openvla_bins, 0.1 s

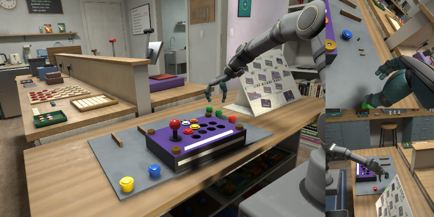R 229 -39 890, 6 95 31, -91 -8 42, 44, tips 13 11 105, 20 67 106, 6 67 106. Base. Camera 358, -6 -95 -31

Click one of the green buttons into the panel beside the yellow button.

130 133 133 128 128 128 137 128 128 128 128 128 128 128 128 128 128 128 128
